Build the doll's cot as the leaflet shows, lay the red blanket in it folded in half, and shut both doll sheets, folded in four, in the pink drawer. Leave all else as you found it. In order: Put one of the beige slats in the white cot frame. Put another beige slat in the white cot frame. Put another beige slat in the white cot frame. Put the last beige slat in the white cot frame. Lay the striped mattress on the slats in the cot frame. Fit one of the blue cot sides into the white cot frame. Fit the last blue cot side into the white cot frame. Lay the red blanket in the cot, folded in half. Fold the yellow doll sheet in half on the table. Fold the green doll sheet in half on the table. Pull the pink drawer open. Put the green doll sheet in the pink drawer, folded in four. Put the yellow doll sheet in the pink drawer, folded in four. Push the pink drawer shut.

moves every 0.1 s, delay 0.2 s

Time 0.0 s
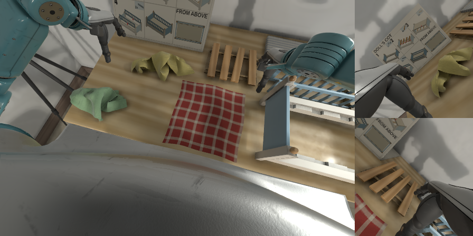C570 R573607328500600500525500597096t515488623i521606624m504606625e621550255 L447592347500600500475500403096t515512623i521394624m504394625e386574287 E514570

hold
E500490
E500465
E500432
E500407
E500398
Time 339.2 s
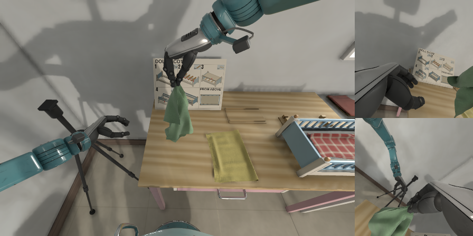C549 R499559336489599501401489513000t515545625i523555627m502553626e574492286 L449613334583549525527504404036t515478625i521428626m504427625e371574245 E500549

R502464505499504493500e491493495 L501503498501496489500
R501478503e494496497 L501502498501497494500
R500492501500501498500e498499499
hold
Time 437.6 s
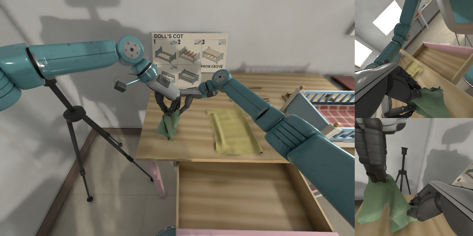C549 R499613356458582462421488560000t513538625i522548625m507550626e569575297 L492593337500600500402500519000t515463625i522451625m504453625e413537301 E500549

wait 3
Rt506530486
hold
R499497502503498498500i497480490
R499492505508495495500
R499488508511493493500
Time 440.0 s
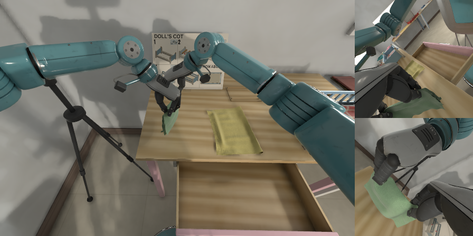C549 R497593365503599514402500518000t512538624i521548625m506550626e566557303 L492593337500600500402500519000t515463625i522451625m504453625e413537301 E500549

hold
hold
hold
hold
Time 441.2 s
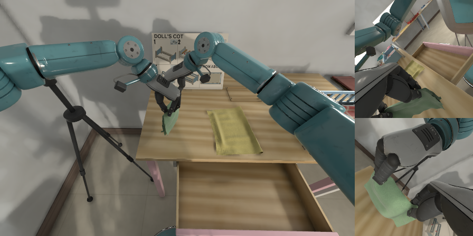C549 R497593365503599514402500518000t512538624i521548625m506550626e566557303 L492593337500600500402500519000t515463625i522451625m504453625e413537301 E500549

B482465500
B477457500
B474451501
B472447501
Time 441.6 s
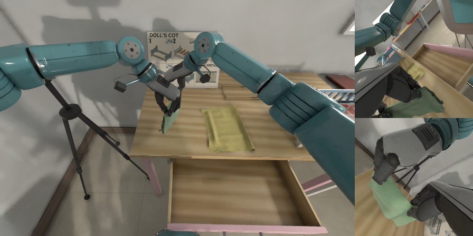C549 R498593365503599514402500518000t512538624i521548625m506550626e566557303 L492593337500600500402500519000t515463625i522451625m504453625e413537301 E500549

B472446501
B473448500
B475453500
B479460500
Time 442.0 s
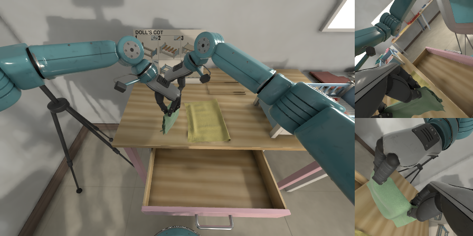C549 R497593365503599514402500518000t512538624i521548625m506550626e569557302 L492593337500600500402500519000t515463625i522451625m504453625e416537300 E500549

B484469500
B489479500
B495491501
hold
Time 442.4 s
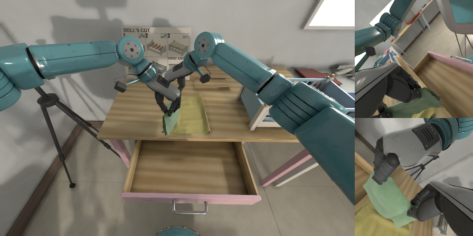C549 R497593365502599514402500518000t512538624i521548625m506550626e565557304 L492593337500600500402500519000t515463625i522451625m504453625e413537302 E500549

hold
hold
hold
hold
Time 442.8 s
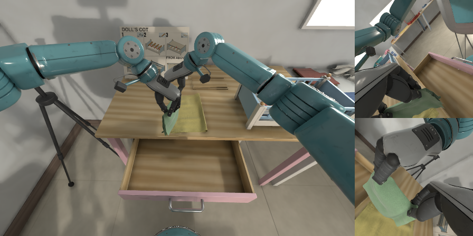C549 R498593365503599514402500518000t512538624i521548625m506550626e566557303 L492593337500600500402500519000t515463625i522451625m504453625e414537301 E500549

hold
hold
hold
hold
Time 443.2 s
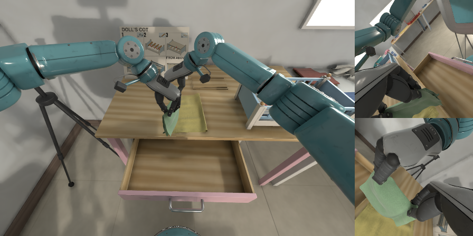C549 R497593365503599514402500518000t512538624i521548625m506550626e566557303 L492593337500600500402500519000t515463625i522451625m504453625e413537301 E500549

hold
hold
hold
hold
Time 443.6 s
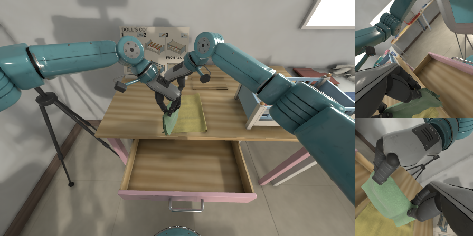C549 R497593365503599514402500518000t512538624i521548625m506550626e566557303 L492593337500600500402500519000t515463625i522451625m504453625e413537301 E500549

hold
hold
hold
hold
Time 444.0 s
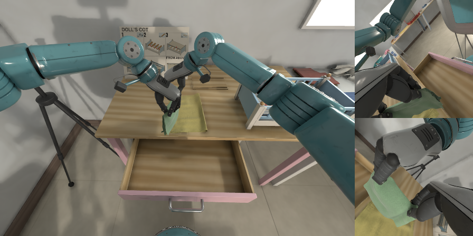C549 R497593365503599514402500518000t512538624i521548625m506550626e566557303 L492593337500600500402500519000t515463625i522451625m504453625e413537301 E500549

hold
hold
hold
Lt505461480
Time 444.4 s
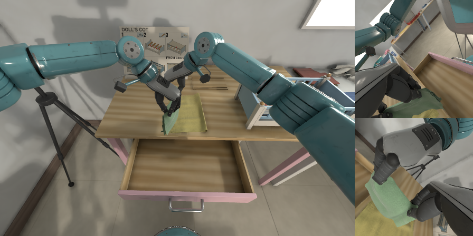C549 R497593365503599514402500518000t512538624i521548625m506550626e566557303 L492593337500600500402500519000t515463625i522451625m504453625e413537301 E500549

R496500496 L497500496
R490501490500499500500 L491501489500499500500
R485503485500498500500 L486502484500498500500
R483503484500498500500 L485503482500498500500
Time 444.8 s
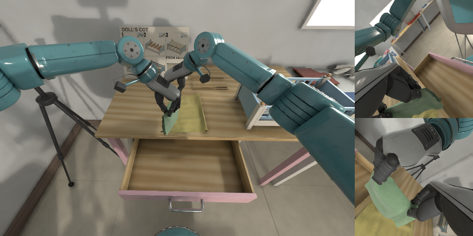C549 R497593364503599514402500518000t512538624i521548625m506550626e566557303 L492593336500600500402500519000t515463625i522451625m504453625e412537301 E500549

R483503484500498500500 L486503482500498500500
R484502484500498500500 L486502482499498500500
R484502484500498500500 L485502482499498500500
R483502484500498500500 L485503481e481496488
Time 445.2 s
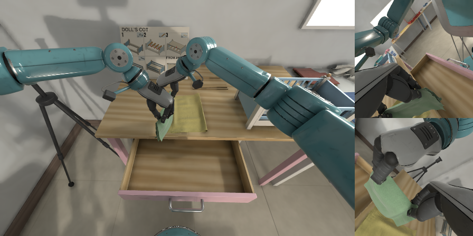C549 R490595358502599514401500516000t512538624i521548625m506550626e565559303 L486594329500600501401500516000t515463625i522451625m504453625e404536297 E500549

R483503484500498500500 L486503481499498500500
R485504483500498500500 L487504481
R486504483500498500500 L488504482500498500500
R488504484500498500500 L488505482500498500500
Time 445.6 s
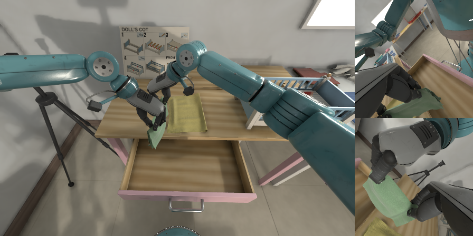C549 R483595351502599514401500513000t512538624i521548625m506550626e563560303 L480595322500600500401500513000t515463625i522451625m504453625e396535292 E500549

R489505484500498500500 L489506482499498500500
R489506484500498500500 L491506482499498500500
R490507484500498500500 L492507482499498501500
R490507484499498500500 L491507482500498501500e489498489
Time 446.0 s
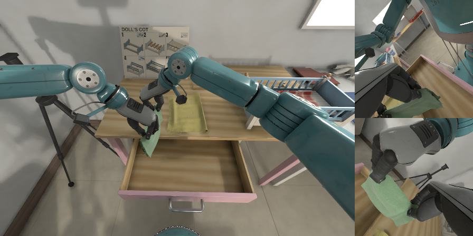C549 R477597344502599514401500510000t512538624i521548625m506550626e562562302 L475597314500600500401500510000t515463625i522451625m504453625e389535287 E500549

R491507484500498500500 L491507482500498500500e490498489
R491507484500498500500 L492507481500498500500
R491507484500498500500e498503499 L492508481499498500500
R491506484500498500500e497502499 L492507482499498500500
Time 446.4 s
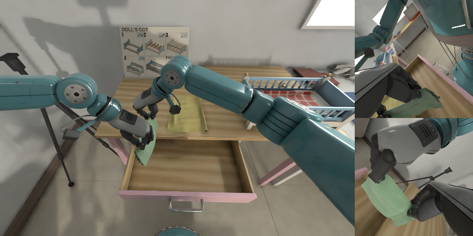C549 R473600337501599514400500507000t512538624i521548625m506550626e560565302 L471600307500600500400500507000t515463625i522451625m504453625e384535283 E500549

R491506484500498500500e497503499 L491508482499498500500
R490507484500498500500 L492508481500498500500
R492506488500498500500 L494506485500498500500
L497503492
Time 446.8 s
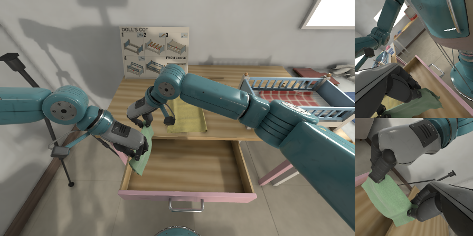C549 R469603329501599514400500504000t513538624i521548625m506550626e559566301 L468603299500600500400500504000t515463625i522451625m504453625e380536278 E500549

hold
hold
hold
hold
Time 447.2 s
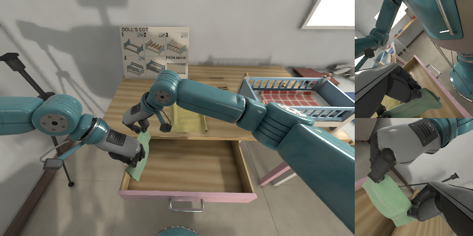C549 R466605326501599514400500503000t513538624i521548625m506550626e558567301 L466604296500600500400500503000t514463625i522451625m504452625e377537275 E500549

hold
hold
hold
hold
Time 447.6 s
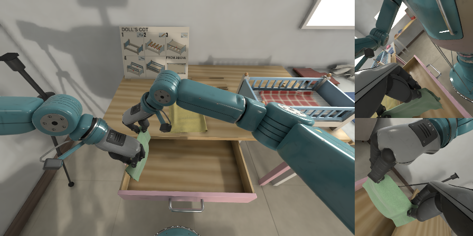C549 R466605326500599514400500503000t513538624i521548625m506550626e558567301 L466604296500600500400500503000t514463625i522451625m504452625e377537275 E500549

hold
R501507501 L499508499
R500514501 L498515499
R500518501 L498519499
R499518501 L498519499
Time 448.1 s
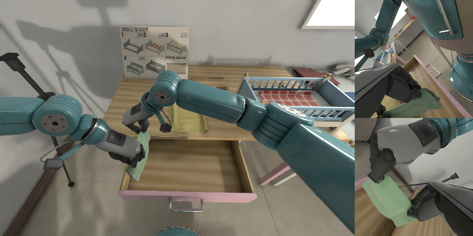C549 R466605326500599514400500503000t513538624i521548625m506550626e558568301 L466605296500600500400500503000t514463625i522451625m504452625e377537275 E500549

R500518500 L499519499
R500518500 L499519499
R500519501 L498519499
R499519500 L498519499e504505504
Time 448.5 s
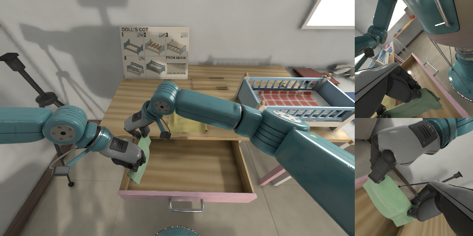C549 R466613325501599514400500503000t513538624i521548625m506550626e558572299 L465613295500600500400500503000t514463625i522451625m504453625e378541276 E500549

R499518500 L498519499
R500518500 L499518499
R501518500 L500518499
R502517500 L501518499
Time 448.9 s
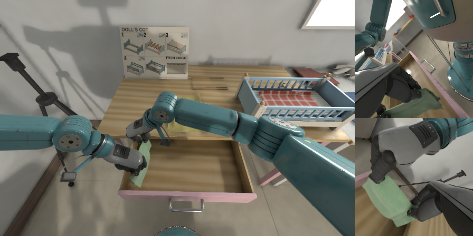C549 R465620325501599514400500503000t513538624i521548625m506550626e557576297 L465620295500600500400500503000t514463625i522451625m504453625e379544277 E500549

R504515500 L503516500
R506513501 L505513500
R508511501 L507511500
R509510501 L509510500
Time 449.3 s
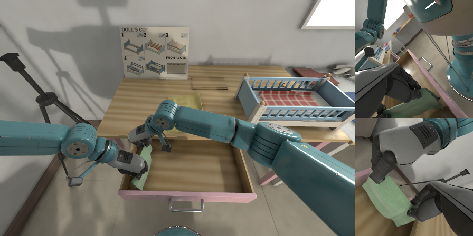C549 R466628324501599514400500503000t513538624i521548625m506550626e557579296 L465628294500600500400500503000t514463625i522451625m504453625e380547279 E500549

R510509501 L510510501
R510509501 L510510501
R511509501 L510510500
R511509501 L510510500
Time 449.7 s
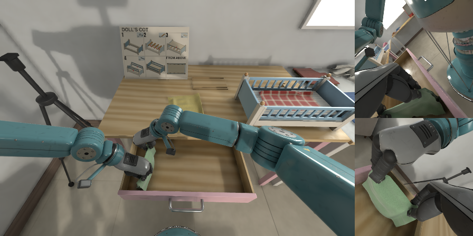C549 R469632324501599514400500503000t513538624i521548625m506550626e560581294 L469632294500600500400500503000t514463625i522451625m504453625e383550282 E500549

R510509501 L510510501
R510509501 L510510501
R511509501 L510510501
R511509502 L510510501
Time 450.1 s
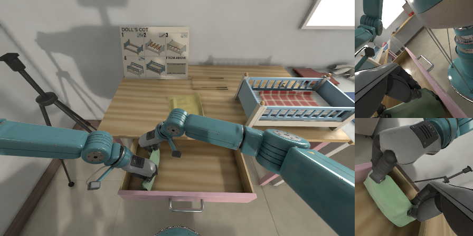C549 R473636324501599514400500503000t513538624i521548625m506550626e564583293 L473636294500600500400500503000t514463625i522451625m504453625e387553285 E500549

R511509502 L510509501
R510509502 L511509501
R510509501 L511510501
R511509502 L510510501e511507507
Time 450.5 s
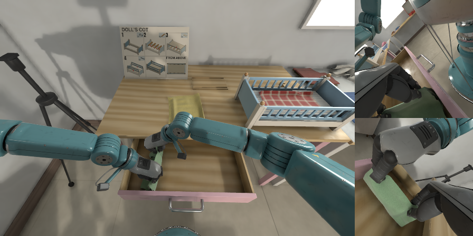C549 R478640324501599514400500503000t513538624i521548625m506550626e567585292 L477640295500600500400500503000t514463625i522451625m504453625e391557287 E500549

R511509502 L510510501
R511509502 L510510501
R511509501e508499499 L511509501
R510508501 L511509501
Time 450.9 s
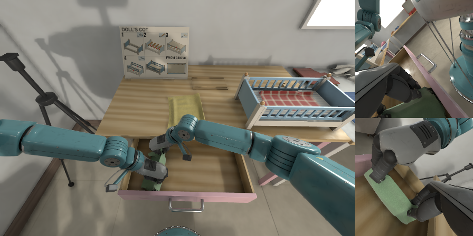C549 R482644325501599514400500503000t513538624i521548625m506550626e570586290 L481644295500600500400500503000t514463625i522451625m504453625e395560290 E500549

R510508502 L511509501
R511508502 L511509501
R512508502 L511509501
R511508502 L511509501
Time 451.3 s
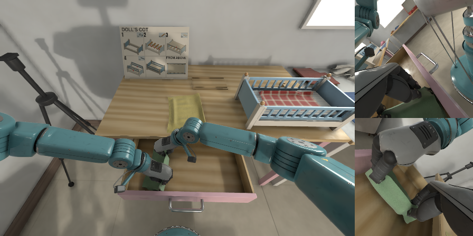C549 R486648325501599514400500503000t513538624i521548625m506550626e573586289 L486647295500600500400500503000t514463625i522451625m504453625e399563292 E500549

R511508502 L511509501
R511508502 L511509501
R512508502 L511508501
R511507502 L511508501
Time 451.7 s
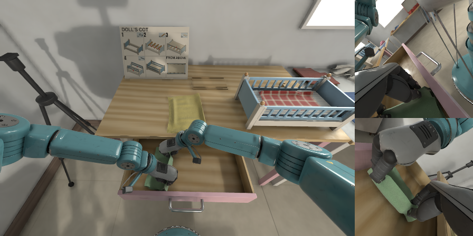C549 R491651325501599514400500503000t513538624i521548625m506550626e576587288 L490651296500600500400500503000t514463625i522451625m504452625e404567293 E500549

R507504501 L507506501
hold
L501500500
hold
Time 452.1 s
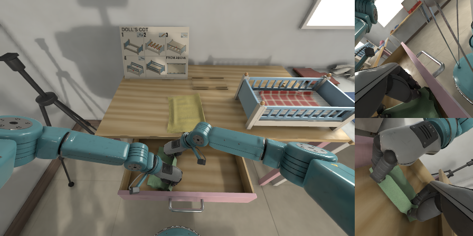C549 R495654326501599514400500503000t513538624i521548625m506550626e579588286 L494654296500600500400500503000t514463625i522451625m504453625e408570294 E500549

hold
hold
R503500501500501500500 L502501500500502500500
R507500501500503500500 L504502501500503500500
R510500501500504500500 L506502501500503500500
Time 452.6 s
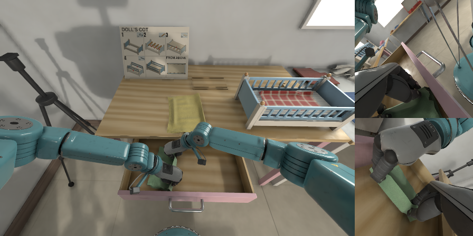C549 R495654326501599514400500503000t513538624i521548625m506550626e579588286 L494654296500600500400500503000t514463625i522451625m504453625e408570294 E500549

R510501501500504500500 L506501500500503501500
R509501500500503500500 L506501500500504501500
R509501500500503500500 L505502500500504500500
R509500500500504500500 L505501500500503500500
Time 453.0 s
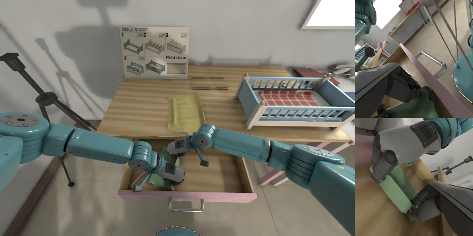C549 R499654326501599514400500508000t513538624i521548625m506550626e582588285 L496654296500600500400500508000t514463625i522451625m504453625e411569295 E500549

R508500500500504500500 L505501500500503500500
R506501501
L501501500
hold
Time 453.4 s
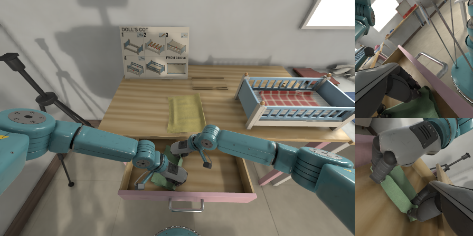C549 R502654325502599514401500513000t513538624i521548625m506550626e585588283 L498654296500600500401500513000t514463625i522451625m504453625e414568297 E500549

R500500500
hold
Rt505526488i498483492m499490494 Lt505465483i496521489m501509494
Rt504510495i499499498m498502497 Lt502484493i498502498m500496498
Rt503491499i500516500m498516500 Lt501507499i500485501m500482501
Rt503485500i500521501m498518499 Lt501516500i500480501m500481501
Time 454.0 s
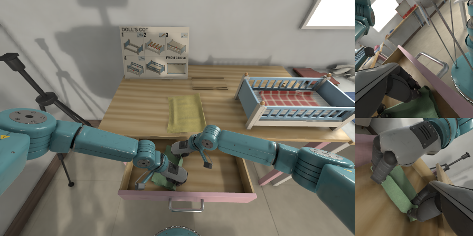C549 R502655326502599514401500513000t512538624i521549625m507550626e585588283 L499655296500600500401500513000t514463625i522451625m503453625e415568297 E500549

Rt503481501i500521500m499519500 Lt501520501i500479500m501480501
Rt500488501m499510500 Lt500513500i499488499m501489500
Rt500496500i500504499m500504500 Lt500504500i499496499
Lm500499500
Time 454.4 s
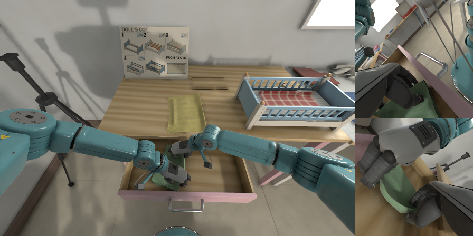C549 R503655326502599514401500513031t515524624i521570625m504570625e585588283 L498655296500600500401500513031t515476625i521430626m503431625e414568297 E500549

Rt500501500i500499500
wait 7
R499500500 L500500499
hold
hold
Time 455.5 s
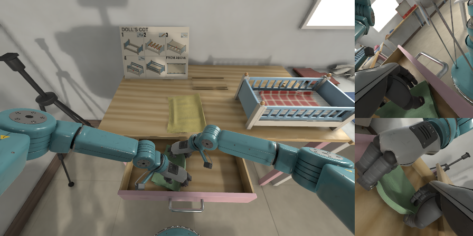C549 R502655326502599514401500513034t515522624i521571625m504572625e585588283 L499655296500600500401500513035t515478625i521428625m504428625e414568297 E500549

hold
R503498500 L503498500
R506496500 L505496500
R508495500 L506495500e505495504
R508495500 L506494500e505495503
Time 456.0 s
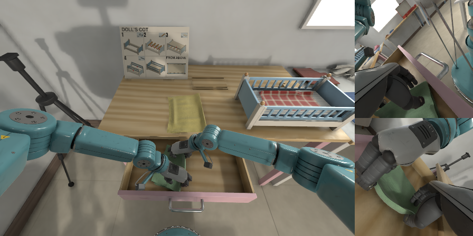C549 R503654326502599514401500513034t515522624i521571625m504572625e586588283 L499654296500600500401500513035t515478625i521428625m504428625e415568297 E500549

R507495500 L506494500
R507494500 L506493500
R508493500 L506493500
R509491500 L506491500
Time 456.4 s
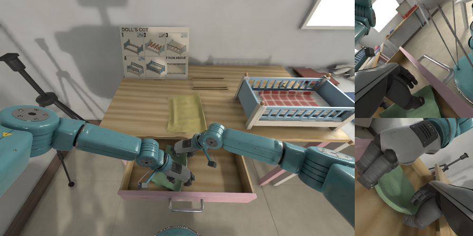C549 R506652326502599514401500513034t515522624i521571625m504572625e589587283 L501652296500600500401500513035t515478625i521428625m504428625e416567298 E500549

R510491500 L506490500
R510491500 L506490500
R509490500 L505489501
R509489500 L504486502
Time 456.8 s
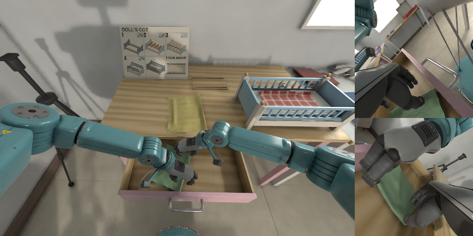C549 R510649325502599514401500513034t515522624i521571625m504572625e592585282 L504648296500600500401500513035t515478625i521428625m504428625e418566299 E500549

R509485500 L503482503
R510480500 L502478505
R511474500 L501475506
R511470500 L501473508e498480504
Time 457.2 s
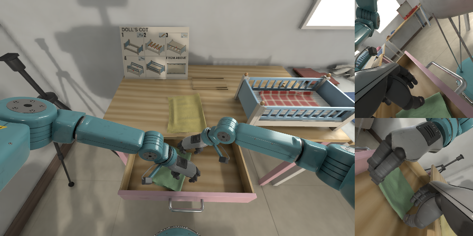C549 R514643325502599514401500513034t515522624i521571625m504572625e596582281 L506641297500600500401500513035t515478625i521428625m504428625e418562300 E500549

R511469500 L501472508e498479504
R510471501 L500474507e497482503
R506482500 L500484504e498490501
L500494502e499496500
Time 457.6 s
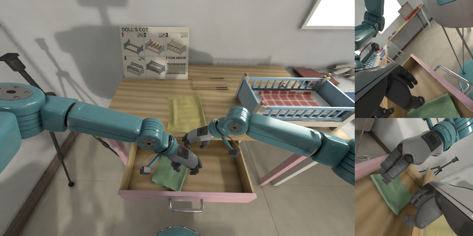C549 R519630325502599514401500513034t515522624i521571625m504572625e602577281 L506630300500600500401500513035t515478625i521428625m504428625e417555302 E500549

hold
hold
hold
R507495508498505501500t500494500i500506500m500506500 L490495511500493500500t500505500i500495500m500495500
R515491516497511501500 L481490521500486500500t500506500i500494500m500494500
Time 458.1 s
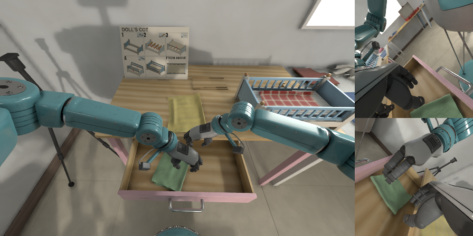C549 R520627325502599514401500513034t515522624i521571625m504572625e604574281 L506627301500600500401500513035t515478625i521428625m504428625e416552302 E500549

R518489520496514501500 L476488526500483500500
R517489519496514501500 L477488526500483500500
R517489519497514502500 L477487526500482500500
R517489519497514502500 L477488526500482500500
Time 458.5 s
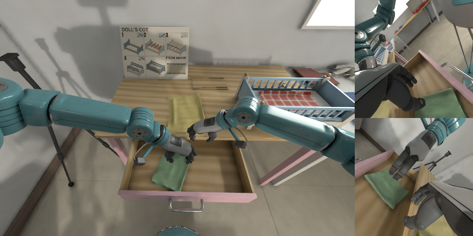C549 R524625329502599511403500523044t515518624i521576625m504577625e606573281 L501625306500600500400500500043t515482625i521424625m504424625e409550300 E500549

R516490520496514501500e503491502 L479489527500483500500e484492492
R513491520496514501500 L482490528500483500500e488492494
R511492521497514501500 L487492528500483500500e494496497
R508493521498513501500 L492495529500482500500e500500500
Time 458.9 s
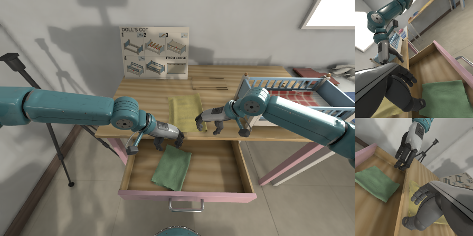C549 R532620338501600504411499545046t515516624i521577625m504578625e607570281 L490619319500600500404500471046t515484625i521422625m504423625e401547296 E500549

R505495521498513501500 L498497529500482499500e505502503
R502497521499514501500 L502499530500483499500
R499498522500515501500 L505500531500483499500
R497499522500514501500 L506500531500483499500
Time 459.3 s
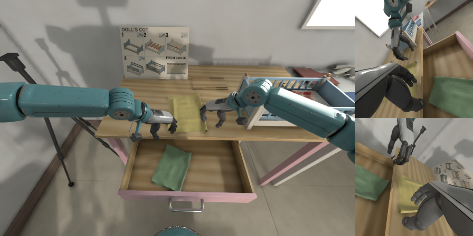C549 R535617347500600500421500562046t515516624i521577625m504578625e606568283 L487616331501600499415500448046t515484625i521422625m504423625e401546296 E500549

R495500522500514501500 L506501531500483499500
R494501522500514501500 L507501531500483499500
R494501523500514501500 L507501531500482499500
R494501523500514501500 L507500532500482499500e523503508
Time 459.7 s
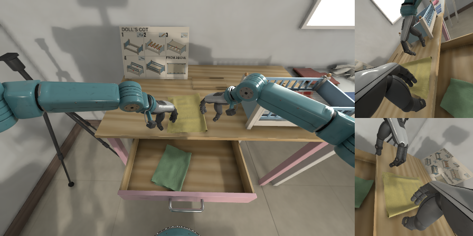C549 R534616356498600499436500577046t515516624i521577625m504578625e601569287 L489616344502600499431501428046t515484625i521422625m504423625e407548299 E500549

R493501522500515501500 L507501531500483499500e525502508
R493502521500514501500 L507501531501483499500
R494505520500512501500 L506502531501483500500
R494506519501510501500 L506502530500483500500
